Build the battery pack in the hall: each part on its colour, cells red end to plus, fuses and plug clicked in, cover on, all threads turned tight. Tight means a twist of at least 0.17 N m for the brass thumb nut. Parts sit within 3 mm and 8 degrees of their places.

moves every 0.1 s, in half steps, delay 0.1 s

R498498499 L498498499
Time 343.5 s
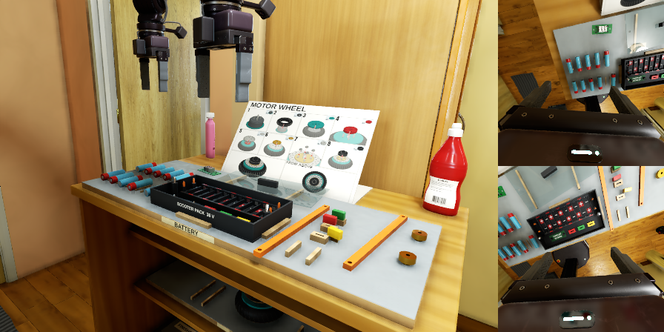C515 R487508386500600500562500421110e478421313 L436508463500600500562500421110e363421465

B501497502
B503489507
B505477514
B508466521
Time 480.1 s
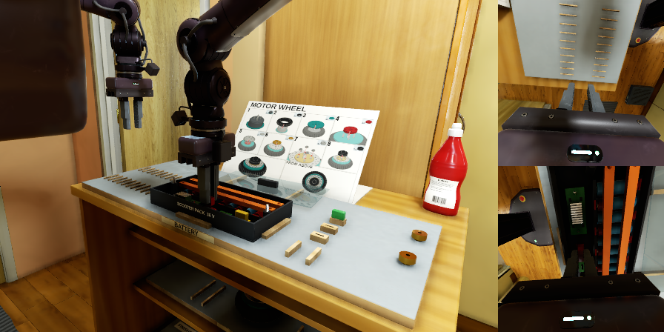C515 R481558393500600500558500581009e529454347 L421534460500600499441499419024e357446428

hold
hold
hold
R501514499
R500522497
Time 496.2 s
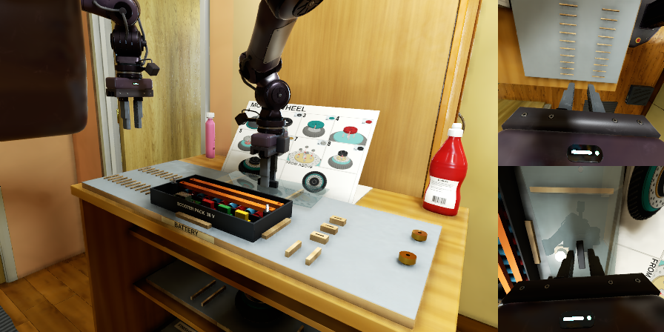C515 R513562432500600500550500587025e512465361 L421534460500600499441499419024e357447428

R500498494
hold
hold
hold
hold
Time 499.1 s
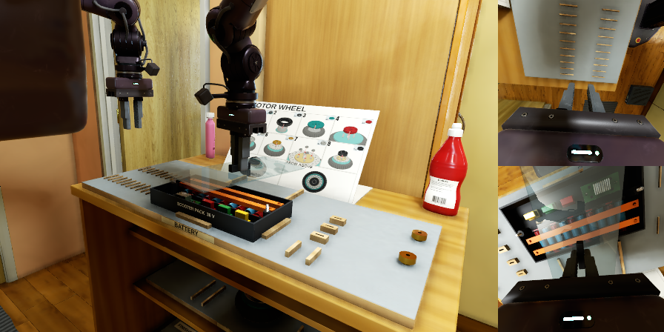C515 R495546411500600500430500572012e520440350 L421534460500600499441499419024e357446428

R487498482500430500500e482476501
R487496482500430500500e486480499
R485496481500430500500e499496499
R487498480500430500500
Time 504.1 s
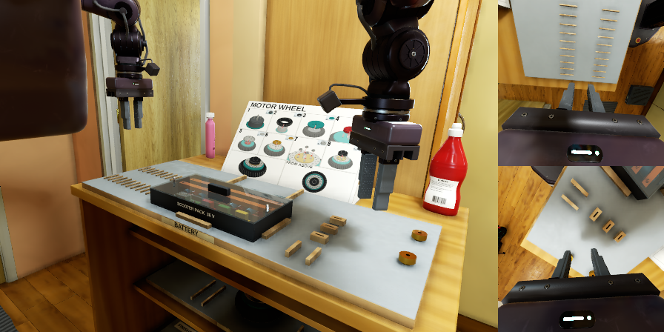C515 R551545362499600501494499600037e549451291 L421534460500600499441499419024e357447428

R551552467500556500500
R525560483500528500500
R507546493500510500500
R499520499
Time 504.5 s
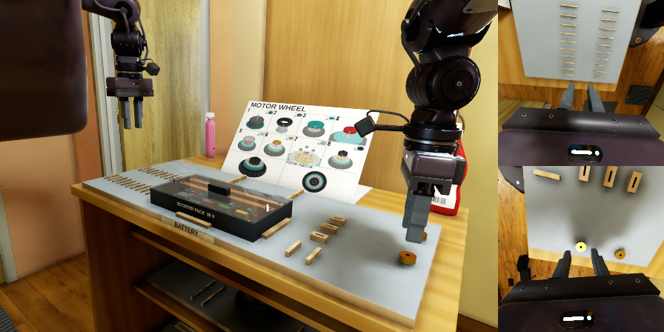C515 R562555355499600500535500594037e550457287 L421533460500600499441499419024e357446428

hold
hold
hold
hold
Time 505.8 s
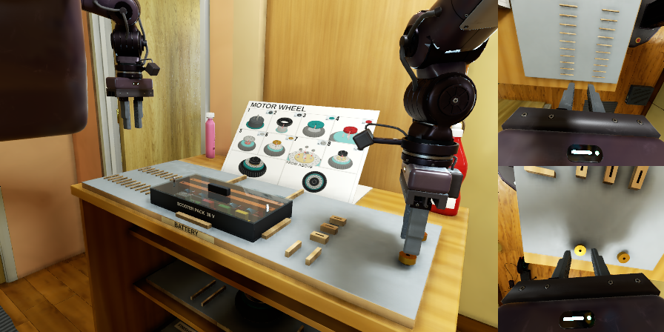C515 R562559355500600500536500593037e551458289 L421533460500600499441499419024e357446428

R499526496
R499514499
hold
hold
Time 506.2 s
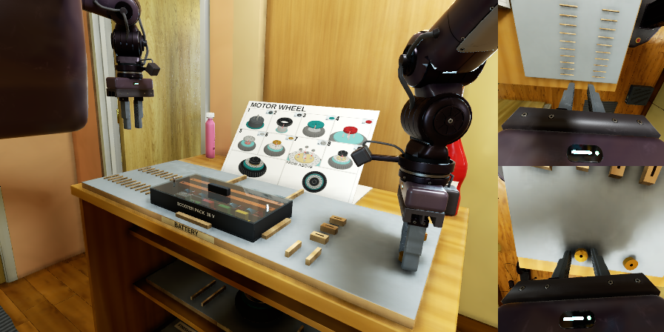C515 R562565355500600500536500593037e551462289 L421533460500600499441499419024e357446428

R499498499500500500463
hold
hold
hold
R497498497
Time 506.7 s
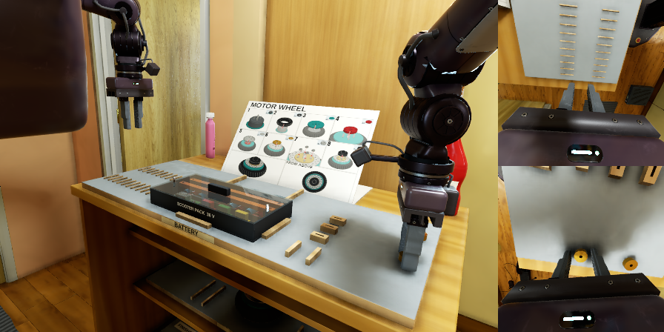C515 R562565355500600500536500593034e551462290 L421533460500600499441499419024e357446428

hold
hold
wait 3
R499462499
R496424501
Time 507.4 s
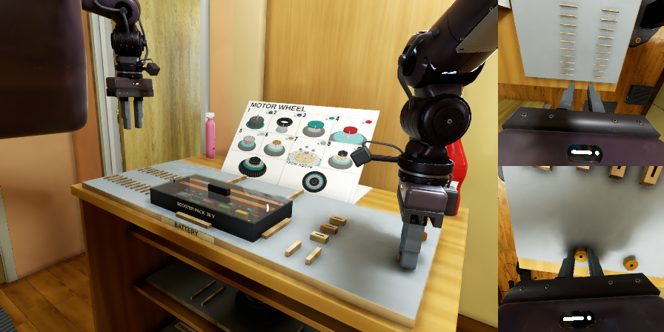C515 R562565355500600500536500593023e551462289 L421533460500600499441499419024e357446428

R477406510500496500500
R455412522499494499500
R432438538499490499500
R414468551500488500500e497470557
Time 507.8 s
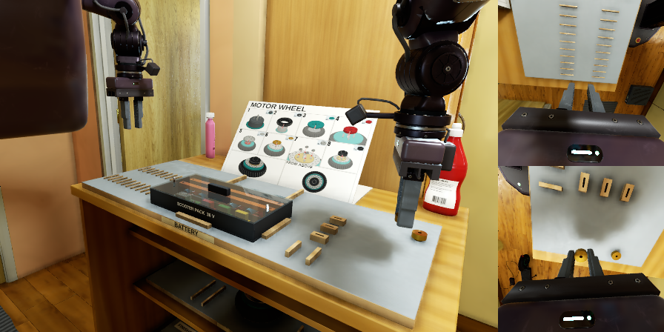C515 R558547357500600500534500594023e550457287 L421533459500600499441499419024e357446428

R407488555500486500500e494464571
R404496555500486500500e491472576
R404500555501486501500e489486580
R403500554501486501500e485492584
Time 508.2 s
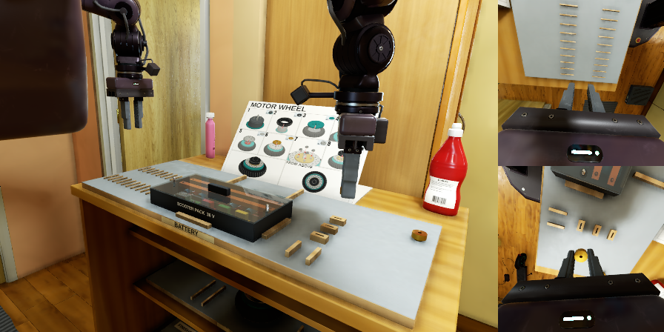C515 R538543370501600499524500597023e549451301 L421534460500600499441499419024e357446428

R403498554501486501500e480494585
R406500554501486501500e473494587
R407498555500488500500e468498589
R404498555500488500500e462502589
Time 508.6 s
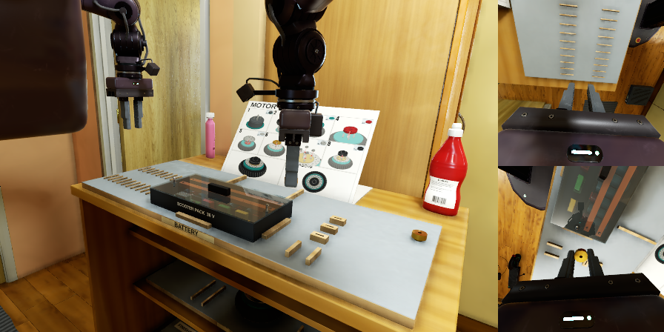C515 R517543382501600500513500599023e545448319 L421533460500600499441499419024e357446428

R404500552501486501500e454502586
R404500552501486501500e447500584
R406498554501486501500e434486582
R407498552500486500500e427486577
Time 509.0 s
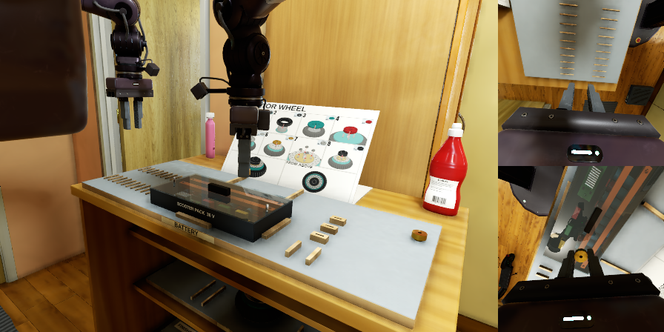C515 R496544395500600499503501600023e535448338 L421534460500600499441499419024e357446428

R407498552500486500500e426498570
R407498552501486501500e422506566
R408498554501486501500e417506560
R410502550500486500500
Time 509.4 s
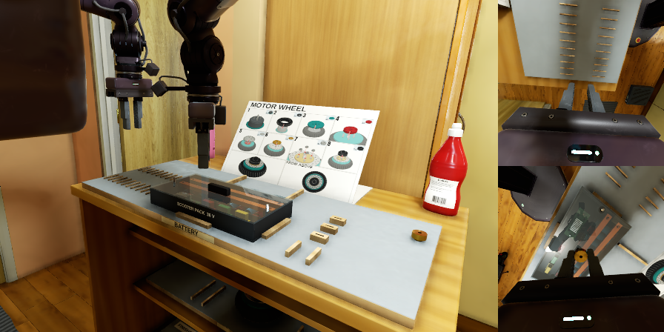C515 R475543407500600499493501600023e518447354 L421534460500600499441499419024e357446428

R429518538501490499500
R453532526503494500500
R480528510
R497518500
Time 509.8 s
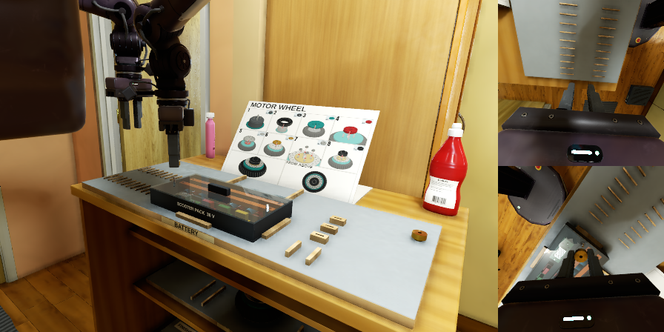C515 R458548417501600499485501599023e503450363 L421534460500600499441499419024e357446428

R503514497
R502512496e498516504
Re498516504
hold
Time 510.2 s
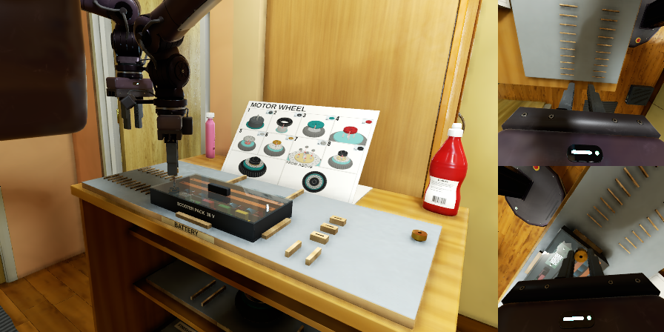C515 R458551417500600500485500599023e502453364 L421533460500600499441499419024e357446428

hold
hold
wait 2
R502498496
R503498494
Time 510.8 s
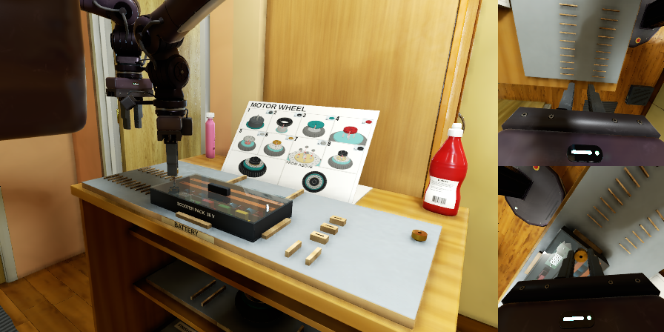C515 R458552417500600500485500599023e502454364 L421534460500600499441499419024e357446428

hold
hold
hold
R500506497
R501512499
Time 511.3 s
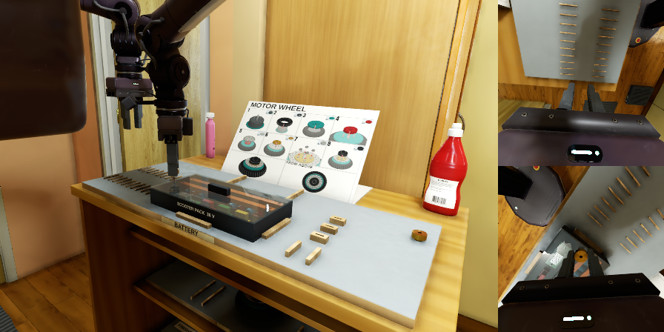C515 R458551417500600500485500599023e503454364 L421534460500600499441499419024e357446428

R501514499
R500514497
hold
hold
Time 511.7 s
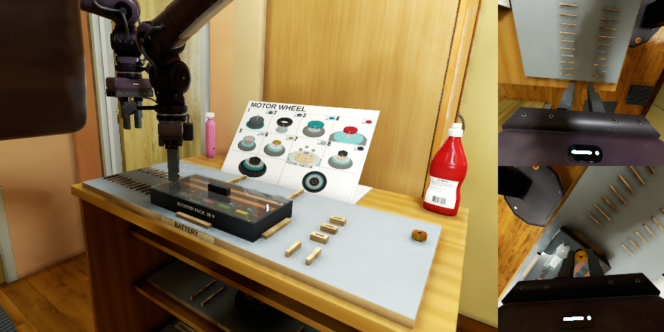C515 R459554417500600500485500599023e503456364 L421534460500600499441499419024e357446428

hold
R500504497501500501510
R500504497501500501508
hold
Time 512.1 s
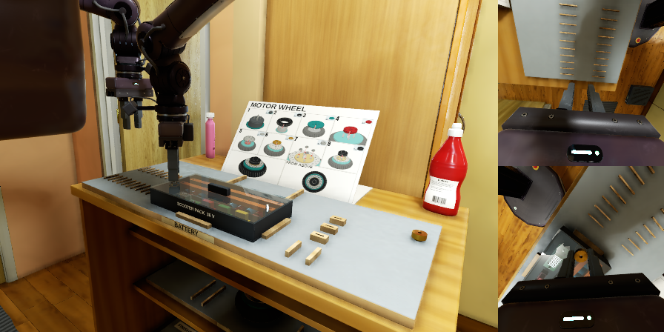C515 R459554417500600500485500599023e503456364 L421534460500600499441499419024e357446428

hold
hold
hold
R503490494500498500500
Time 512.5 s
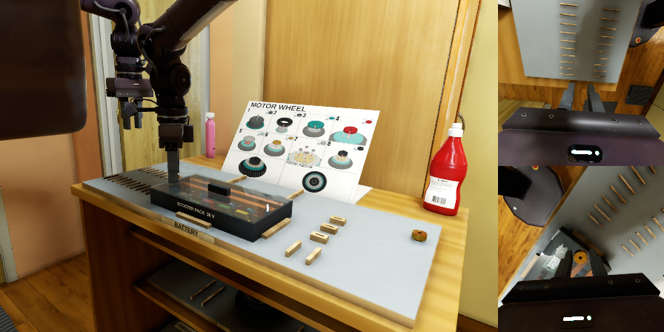C515 R458555417500600500485500599031e503457364 L421534460500600499441499419024e357446428

R512462492500494500500
R526438487500486500506
R559448476500468500500
R589472464500452500500
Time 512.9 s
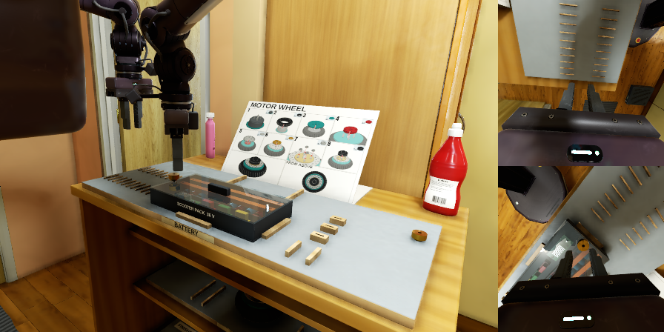C515 R463546416500600500476500597031e506452362 L421534460500600499441499419024e357446428

R607490460500446500500e563464451
R607496460500446500500
R604498459500444500500
R604500459500444500500
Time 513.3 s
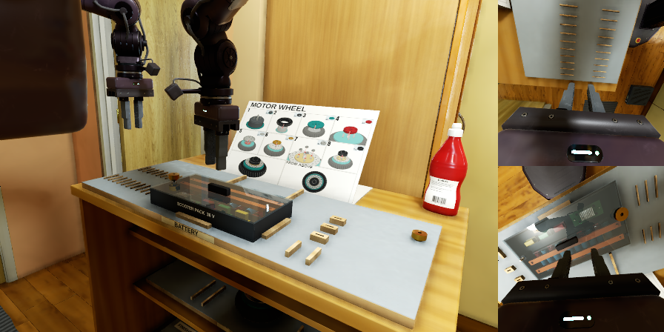C515 R486544407500600500439500580037e520444351 L421533460500600499441499419024e357446428

R604498459500444500500
R607498460500444500500
R607498460500444500500
R605500458501444499500e541508447
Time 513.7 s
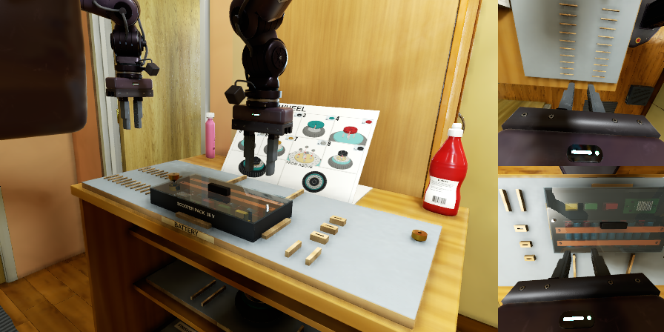C515 R509544399499600500412499547037e531439338 L421534460500600499441499419024e357446428

R607498460500444497500e546528444
R605500458499444499500e545538445
R605500461500442500500e535530449
R605500461500442500500e526524454
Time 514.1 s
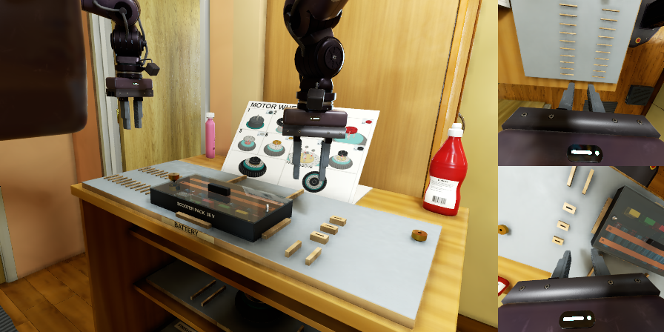C515 R532544391500600500400500506037e541443324 L421533460500600499441499419024e357446428

R605498458500444500500e519516461
R604498459499444499500e516516467
R605498461500442497500e511514476
R604504459501444499500e509518483
